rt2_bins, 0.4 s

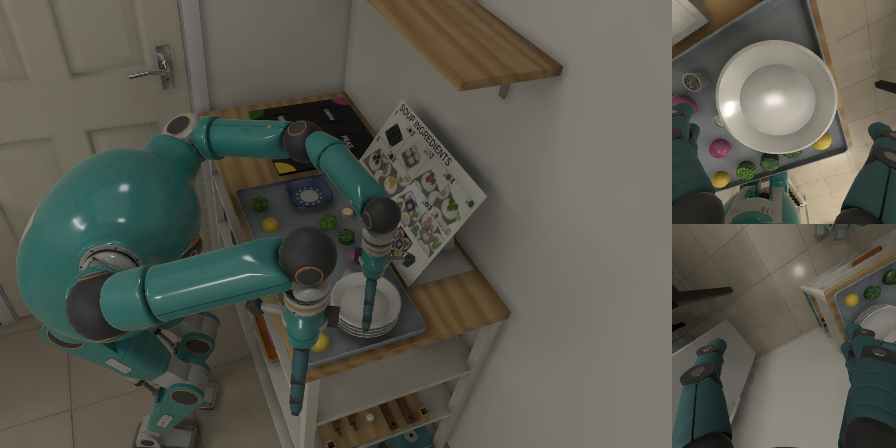R 469 -407 312, 0 0 -100, 0 100 0, 126, tips 0 -75 146, 12 74 147, -12 74 147. L 574 -87 100, 0 0 -100, -1 -100 0, 126, tips 0 96 130, 12 -96 133, -12 -96 133. Base. Camera 513 -860 1039, -2 72 -69, 99 10 7

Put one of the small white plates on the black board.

0 128 128 128 128 128 128 0 128 128 128 128 128 128 128 128 128 127 135 110 128 128 128 0 128 128 128 128 128 128 128 128 128 128 128 128
